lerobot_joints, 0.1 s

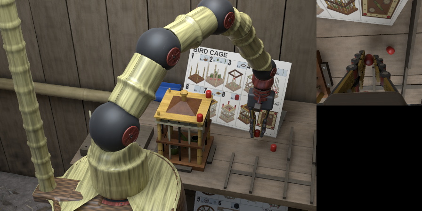R joints 32 48 27 67 1 38 -28, 612 -355 83, -1 1 -100, -7 -100 -1, 19. Torso joints 372. Base. Camera -889 -359 1261, 79 20 -58, 22 -97 -4
{"j1.pos": 31.6, "j2.pos": 48.5, "j3.pos": 27.2, "j4.pos": 66.9, "j5.pos": 0.6, "j6.pos": 37.9, "j7.pos": -28.3, "grip.pos": 15, "t1.pos": 372.5, "forward.pos": 0.0, "left.pos": 0.0, "turn_left.pos": 0.0}

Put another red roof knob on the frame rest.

{"j1.pos": 32.4, "j2.pos": 53.3, "j3.pos": 27.3, "j4.pos": 63.6, "j5.pos": 0.3, "j6.pos": 35.7, "j7.pos": -28.9, "grip.pos": 0, "t1.pos": 372.5, "forward.pos": 0.1, "left.pos": 0.0, "turn_left.pos": 0.0}
